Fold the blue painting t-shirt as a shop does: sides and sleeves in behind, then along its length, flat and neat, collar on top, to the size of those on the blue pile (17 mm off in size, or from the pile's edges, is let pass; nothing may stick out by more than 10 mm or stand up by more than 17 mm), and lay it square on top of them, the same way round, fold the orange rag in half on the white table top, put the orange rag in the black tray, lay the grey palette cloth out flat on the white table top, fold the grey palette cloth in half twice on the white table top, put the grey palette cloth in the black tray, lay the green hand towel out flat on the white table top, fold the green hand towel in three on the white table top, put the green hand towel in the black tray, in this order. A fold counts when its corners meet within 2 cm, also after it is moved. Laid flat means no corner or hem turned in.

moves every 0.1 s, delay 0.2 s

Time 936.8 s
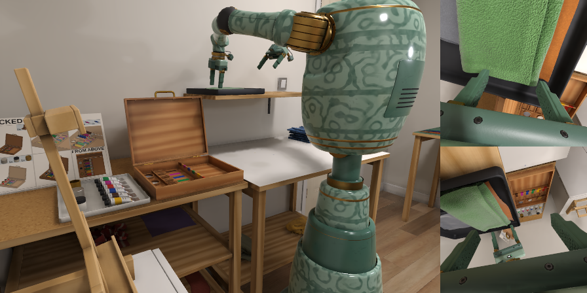C513 R561476611444574463555500416110e659452610 L496499594491598516551519416074e510439514

L500507500
L500506500
L500506500
L500505500
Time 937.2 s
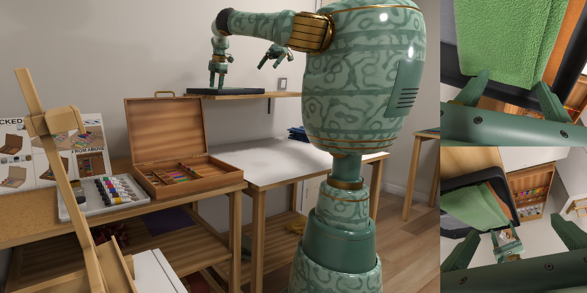C513 R561476611444574463555500416110e659452610 L496502595489598518550521416074e509440513

L500505501499500500500
L500504500499500499500
L500504500498500498500
L500505500496500498500
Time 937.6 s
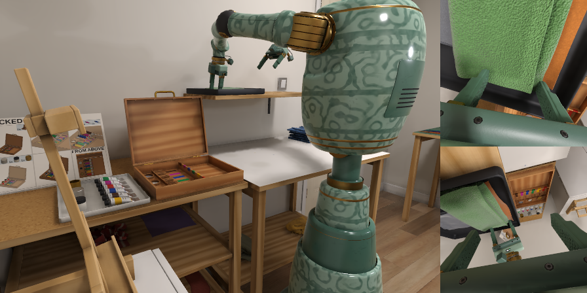C513 R561476611444574463555500416110e659452610 L495504595490598517551520416074e509442514

L500505500495500498500
L500505500495500498500
L500505500496500498500
L500504500496500498500
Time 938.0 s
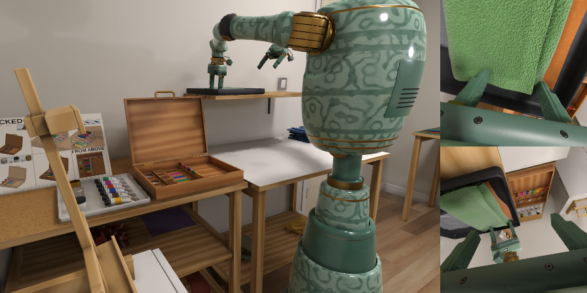C513 R561476611444574463554500416110e659452610 L495505595493599512551514415074e512444517

hold
hold
L500503500500500500500
hold
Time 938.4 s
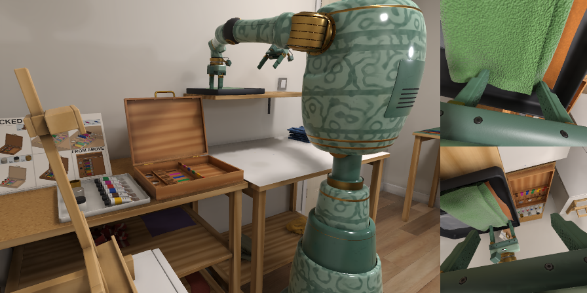C513 R561476611444574463555500416110e659452610 L495505595496600508551509415074e515447521

hold
L500503500500500500504
L499503501
hold
L499503501
L499503501499500500500
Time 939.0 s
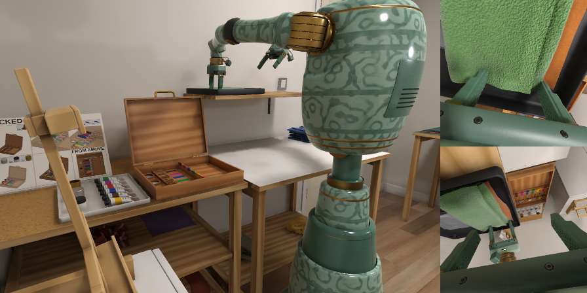C513 R561476611444574463555500416110e659452610 L495505596496600508551509415077e516447522

hold
hold
L500503500
hold
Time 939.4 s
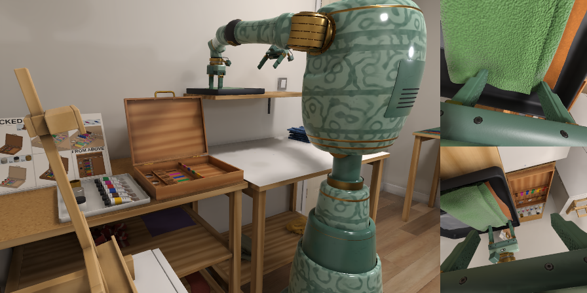C513 R561476611444574463555500416110e659452610 L495505596496600507551508415077e517448523

L500503500500500500505
hold
L499503501
hold
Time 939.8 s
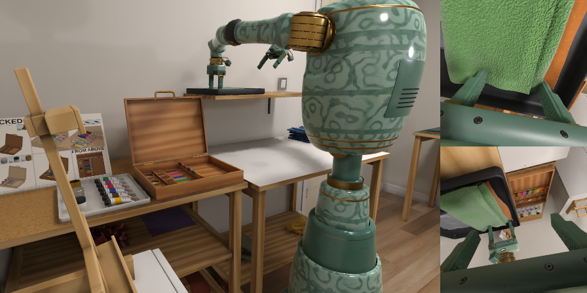C513 R561476611444574463555500416110e659452610 L495505596496600507551508415082e517448523

L499503501
hold
hold
hold
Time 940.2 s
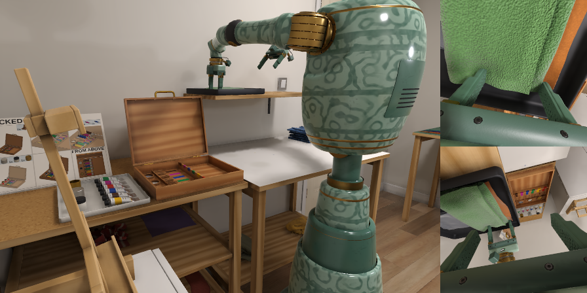C513 R561476611444574463555500416110e659452610 L495506596496600507551508415082e518448523

L500502501501500501500
L500501501502500501500
L500501500503499501500
L500501500503500501500
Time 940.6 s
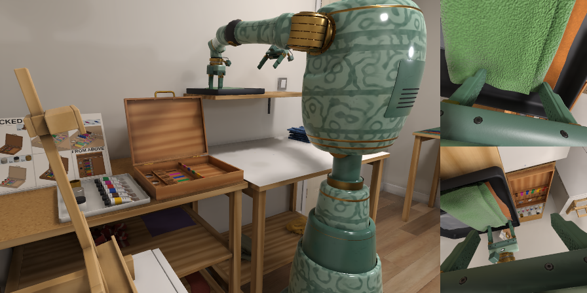C513 R561476611444574463555500416110e659452610 L495505596495600508551509415082e517448523

hold
L500502500
hold
hold
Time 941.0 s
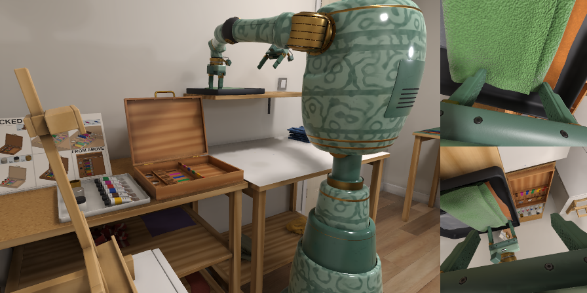C513 R561476611444574463555500416110e659452610 L495505596495599511551512415082e515447520

L500502499500500501497
L501502498
L501502498501500501497
L501502498
L500502499501500500497
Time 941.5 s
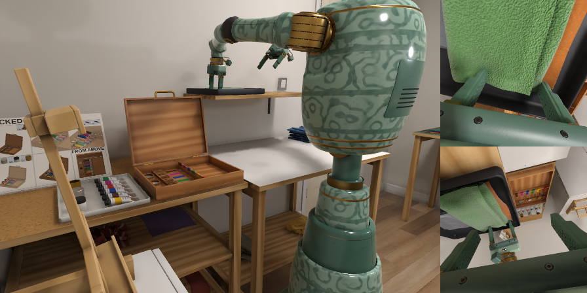C513 R561476611444574463555500416110e659452610 L495505596494599510551512415077e514446520

L500502499
hold
hold
hold
